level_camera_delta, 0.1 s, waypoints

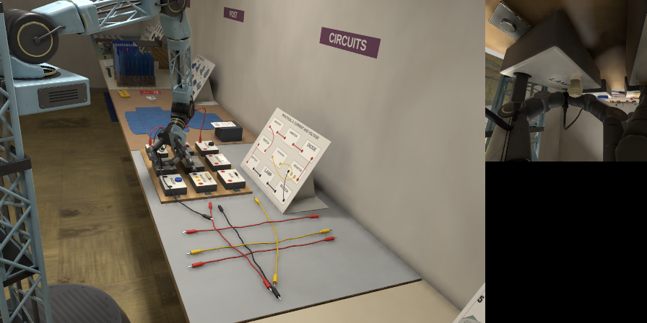R -268 653 1446, -19 62 -76, 97 0 -25, 4, tips 0 -15 159, 30 126 155, 0 12 161, -30 126 155. Base. Camera 712, 3 39 92, 100 -8 0

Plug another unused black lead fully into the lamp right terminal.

R500503498498500499496t500497499i500499502m500503500r500499502 B500500500
